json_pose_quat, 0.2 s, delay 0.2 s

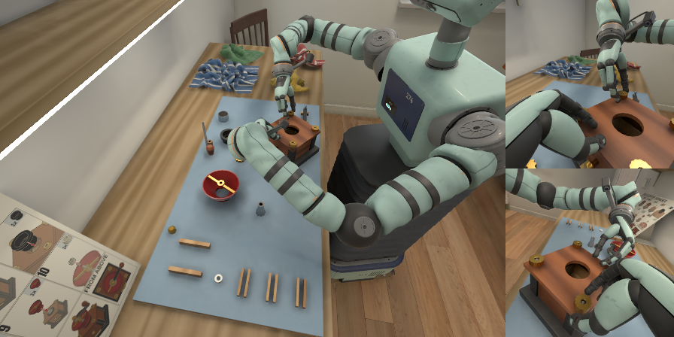R 415 -87 115, -36 28 -89, 61 79 0, 19, tips 12 18 105, 13 61 105, 5 36 62. L 475 12 111, -68 -27 -68, -34 94 -3, 4, tips 15 -30 103, 15 -55 106, 5 -37 59. Camera 598 555 594, -6 -65 -76, -100 9 0
{"right": {"position": [0.415, -0.087, 0.115], "rotation": [0.221, -0.314, -0.920, -0.076], "gripper": 0.019, "thumb": [0.012, 0.018, 0.105], "index": [0.013, 0.061, 0.105], "middle": [0.005, 0.036, 0.062]}, "left": {"position": [0.475, 0.012, 0.111], "rotation": [0.389, 0.155, -0.905, 0.081], "gripper": 0.004, "thumb": [0.015, -0.030, 0.103], "index": [0.015, -0.055, 0.106], "middle": [0.005, -0.037, 0.059]}}

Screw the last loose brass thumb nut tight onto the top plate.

{"right": {"position": [0.417, -0.086, 0.113], "rotation": [0.354, -0.252, -0.895, -0.099], "gripper": 0.018, "thumb": [0.012, 0.017, 0.105], "middle": [0.005, 0.037, 0.062]}, "left": {"position": [0.473, 0.014, 0.099], "rotation": [0.388, 0.158, -0.905, 0.069], "gripper": 0.000, "thumb": [0.014, -0.030, 0.103], "index": [0.014, -0.046, 0.104], "middle": [0.005, -0.037, 0.060]}}
